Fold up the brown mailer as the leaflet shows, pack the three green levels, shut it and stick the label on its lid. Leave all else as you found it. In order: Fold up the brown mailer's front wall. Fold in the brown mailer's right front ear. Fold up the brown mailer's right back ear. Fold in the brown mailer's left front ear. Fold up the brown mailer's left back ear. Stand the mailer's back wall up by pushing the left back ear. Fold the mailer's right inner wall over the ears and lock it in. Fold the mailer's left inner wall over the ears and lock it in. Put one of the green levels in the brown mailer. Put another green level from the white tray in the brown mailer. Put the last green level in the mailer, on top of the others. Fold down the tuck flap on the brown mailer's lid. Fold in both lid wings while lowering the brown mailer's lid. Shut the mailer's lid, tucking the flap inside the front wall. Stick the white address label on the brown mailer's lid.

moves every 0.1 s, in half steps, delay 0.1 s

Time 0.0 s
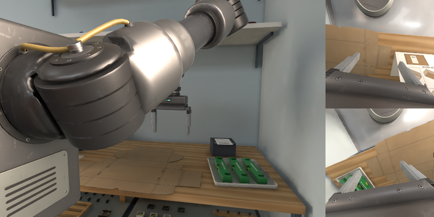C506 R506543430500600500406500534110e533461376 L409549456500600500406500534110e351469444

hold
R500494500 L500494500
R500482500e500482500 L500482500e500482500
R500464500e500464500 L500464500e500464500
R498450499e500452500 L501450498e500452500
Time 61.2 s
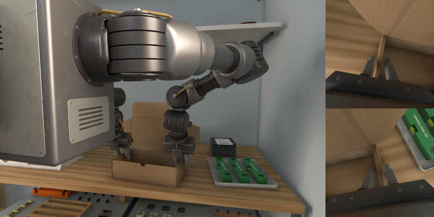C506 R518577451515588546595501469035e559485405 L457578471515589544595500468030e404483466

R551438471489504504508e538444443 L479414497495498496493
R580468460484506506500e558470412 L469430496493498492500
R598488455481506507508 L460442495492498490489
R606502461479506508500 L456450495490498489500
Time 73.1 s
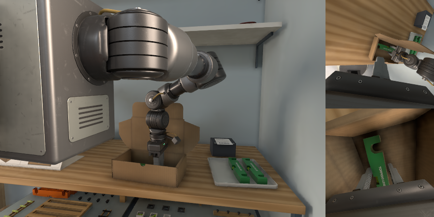C506 R495590461503600508469508405046e535489424 L439526473544589506589458481000e347456469

R497392483497502492500
R505400476497496492500e499420493
R530424463495472497500e528434473
R559454450490448502500
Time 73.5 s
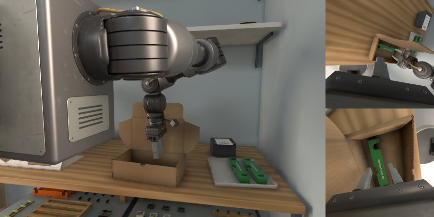C506 R495570458507599507470509405046e536475424 L439526473544589506588458481000e347456469

R580480442488434508500
R589496442490432508500
R595502452493430506500
R597502461496430498503
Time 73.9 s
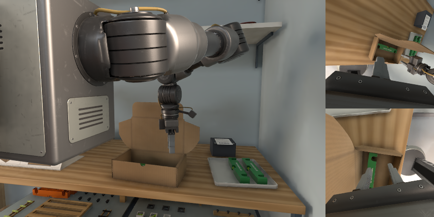C506 R510564447502600502512502401046e551470411 L439526473544589506589458481000e347456469

R602502470500430496500e553490434
R602502479503434495504
R605506492503434493500
R606510510503436493500
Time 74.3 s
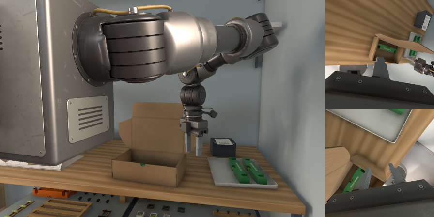C506 R530565441502600503557501418050e564468397 L438526473544589506588457481000e347456469

R592514539502440496500
R581516564501444498500
R569518580501450498500
R563518582501452498500e476526542
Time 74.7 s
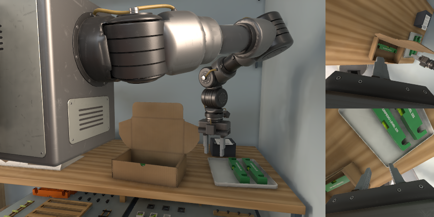C506 R550568447503600506586500449050e567470393 L439526473544589507589458481000e347456469

R563518582500448500500e471536548
R565522574500448500500e464538554
R563528558503466499500e461540550
R563532545e467550542
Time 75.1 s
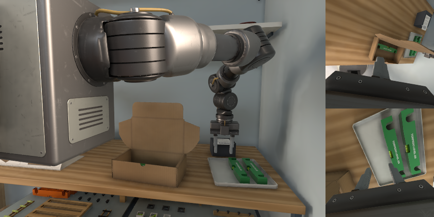C506 R564572463501600506598500482050e560477403 L439526473544589506589458481000e347456469

R563538527
R558540514500500500500
R539528507
hold
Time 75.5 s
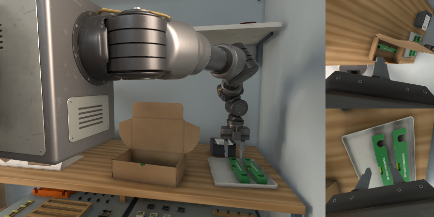C506 R577579470500600507599500488050e553487411 L439526473544589506589458481000e347456469

hold
hold
R498500499
R500510500
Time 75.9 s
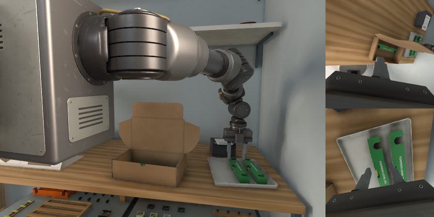C506 R578580470501600507599500488050e552489412 L439526473544589506589458481000e347456469

R500524500500498500500
R499534497
R499534497500498500500
R500528500
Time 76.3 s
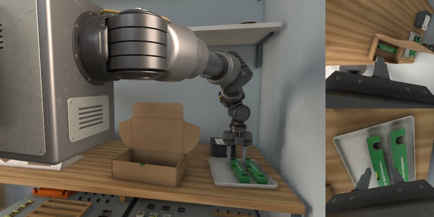C506 R579585470501600507599500489050e551492413 L439526473544589506589458481000e347456469

R500520500
R500510500
hold
hold
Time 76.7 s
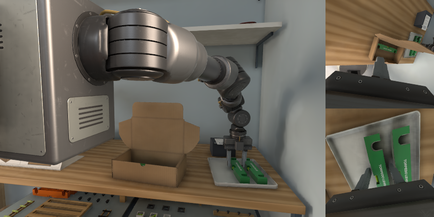C506 R579589470500600507599500490050e550495414 L439526473544589506589458481000e347456469

hold
R500500500500500500478
hold
hold
hold
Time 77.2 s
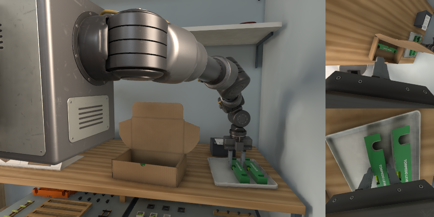C506 R579589470501600507599500490038e550496414 L439526473544589506589458481000e347456469

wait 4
R496488500
R492466498
R483446494
R471436487
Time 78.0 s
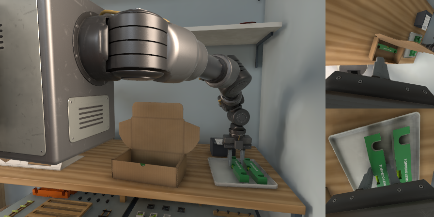C506 R578586470501600507599500490037e551493413 L439526474544589506589458481000e347456469

R457434478
R450438470500502500500
R442448458500516500500
R438464445499538502500
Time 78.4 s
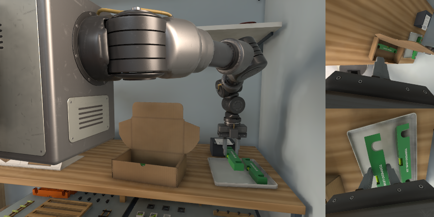C506 R570573466501600507599500489037e560481404 L439526473544589506588458481000e347456469

R433472431499552502500
R429476425499556502500
R425476423499556502500e520478463
R421478424497556501500e513472473
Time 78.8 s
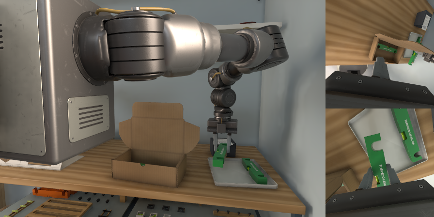C506 R557567453503600507591500459037e568477393 L439526473544589506589458481000e347456469

R417482437497558501500e497468497
R412488461497560501500e483472523
R406498485497564501500e466482550
R400504506497564501500e450480569
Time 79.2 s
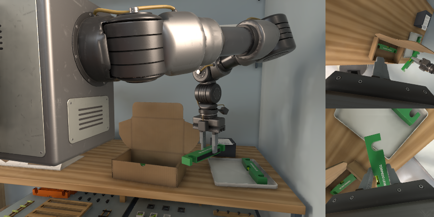C506 R540563440506600505567500426037e568471391 L439526473544589506589458481000e347456469

R394506519499566502500e436484581
R393504521500564500500e432490579
R391504520500564500500e427496576
R391504520500566500500e414490577
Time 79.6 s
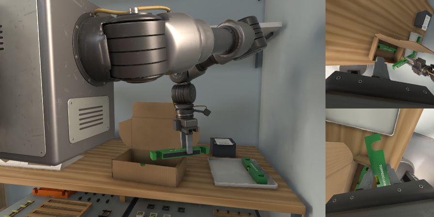C506 R519564443507600502527500404037e556468406 L439526474544589506589458481000e347456469

R393506521499566502500e413494570
R391504522500566500500e413504563
R415504518500552500500e435510545
R456502508
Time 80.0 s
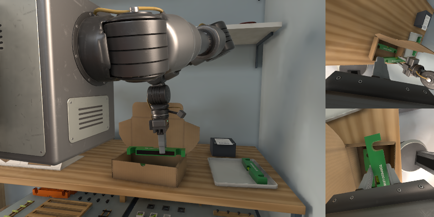C506 R496565447507600498480500402037e538468421 L439526473544589506589458481000e347456469

hold
R503500497501500503500
hold
hold
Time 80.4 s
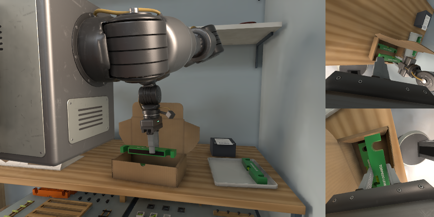C506 R491565448507600498469500405037e534469424 L439526473544589506589458481000e347456469

hold
hold
R500498500
R500498500
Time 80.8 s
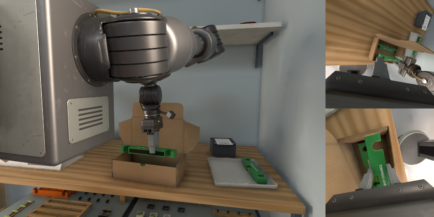C506 R491565448506600498469500405037e534469424 L439526474544589506588457481000e347456469

hold
hold
hold
R500530500
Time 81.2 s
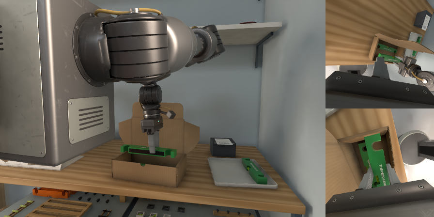C506 R491565448506600498469500405037e534469424 L439526473544589506589458481000e347456469

R500560500
R500576500
R502574501
R501570498
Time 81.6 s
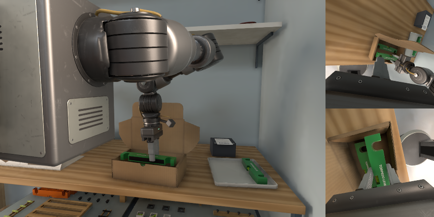C506 R491575448506600498469500405037e533476425 L439526473544589506589458481000e347456469

R499560497
R501546498e493528506
R500528500500500500510
R499514502
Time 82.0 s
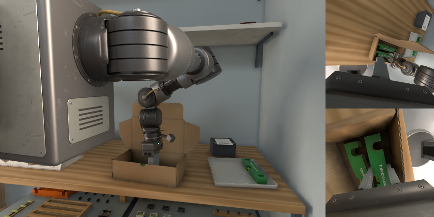C506 R491588448506600498469500405037e532486426 L439526473544589506589458481000e347456469

R498504499500500500505
hold
hold
hold
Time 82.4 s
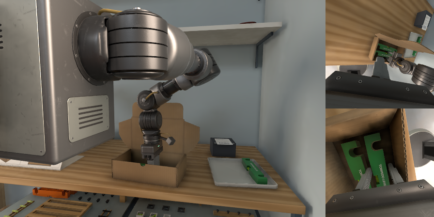C506 R491589448507600498469500405047e531486427 L439526473544589506589458481000e347456469

R500500500
hold
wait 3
R500456500499500493500
R500414500495500487500
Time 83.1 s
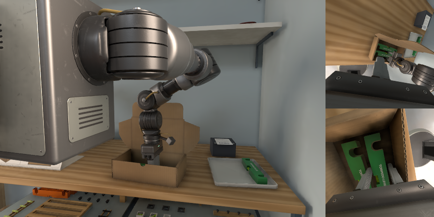C506 R491589448507600497469500405046e531486427 L439526473544589506589458481000e347456469

R503390499495500482500e463400509
R511396496494496484500e469398501
R539422492496474498500e521418474
R571458485498448514500e586454443
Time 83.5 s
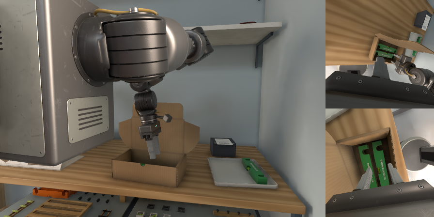C506 R492568448517598495472500404046e526469428 L438526474544589506588457481000e347456469

R595484480500432524500e626490419
R603496477502428525500
R603502477504426511500
R602504479507424494503
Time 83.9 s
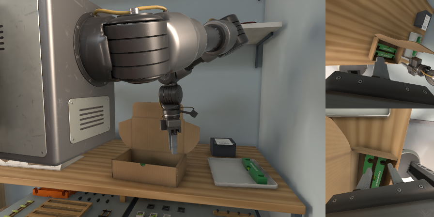C506 R512565444503600500519499402046e547464413 L439526473544590506589458481000e347456469

R602502484509426485500e564510433
R604502489511430481504e561514431
R608508504510432483500e560524429
R607510521509438486500e549532437
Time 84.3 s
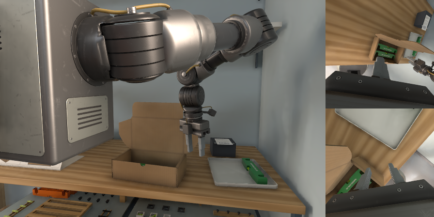C506 R533565441511599511565501424050e562466399 L438526474544589506588457481000e347456469

R601514538506446492500
R588514552503454497500
R585514559501460498500
R584512561501462498500e503528503
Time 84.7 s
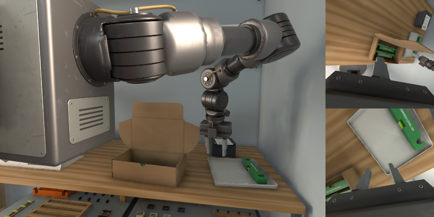C506 R553568450509598518588500453050e570472389 L439526473544589506589458481000e347456469

R584514561500464500500
R586516558500464500500
R581518553500466500500
R576518544503470499500
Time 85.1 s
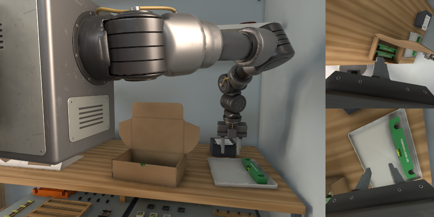C506 R571572462504598519597500477050e569477392 L439526473544589506589458481000e347456469

R571522533503482499500
R570528521e479546530
R570534511500498500500e474550532
R566536504
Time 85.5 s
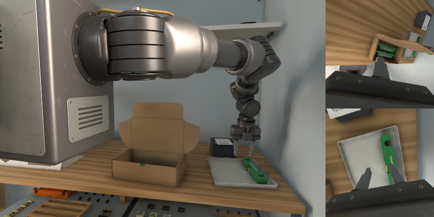C506 R586577468502598520599500488050e564483399 L439526473544589506588458481000e347456469

R541520506
R514508502
hold
hold
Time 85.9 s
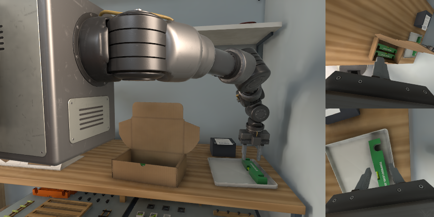C506 R594581469502598520599500489050e560490404 L439526474544589506589458481000e347456469

hold
R500516500
R498530499500498500500
R498536499
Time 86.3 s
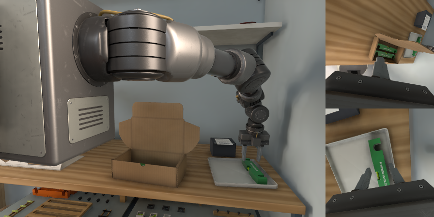C506 R594583468502598520599500489050e560491404 L439526473544589506589458481000e347456469

R500530500
R500524500
R501516498
hold
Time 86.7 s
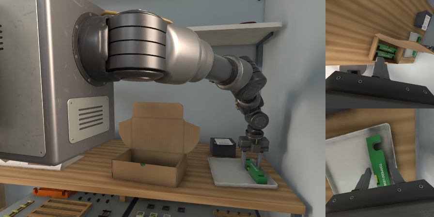C506 R594589468502598520599500489050e558496405 L439526473544589506589458481000e347456469

hold
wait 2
R500500500500500500478
hold
hold
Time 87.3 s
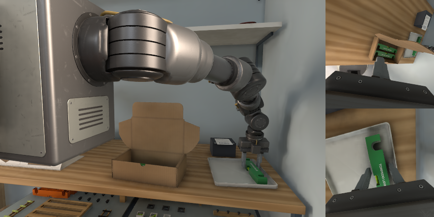C506 R594589468502598520599500489045e558497405 L439526473544589506589458481000e347456469

hold
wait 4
R498496499
R494478499
R485456500
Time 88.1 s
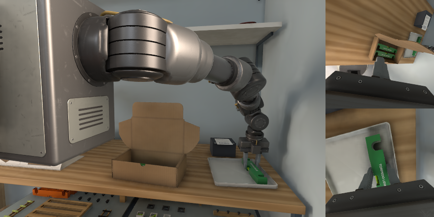C506 R594589468502598520599500489037e558497405 L439526473544589506589458481000e347456469

R470442493
R456438486
R445438481
R435444474500502500500
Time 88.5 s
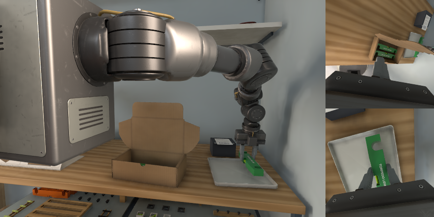C506 R588579467502598521599500489037e564486399 L439526474544589506589458481000e347456469

R426458465500518500500
R418472458499534502500
R413480451499542502500
R409480449499542502500
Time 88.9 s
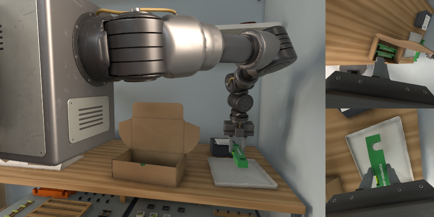C506 R573570460505598521597500477037e570479389 L439526473544589506589458481000e347456469

R404482446497544501500
R404484445497544501500e495484506
R404484446497544501500
R403484453499546502500e477472536
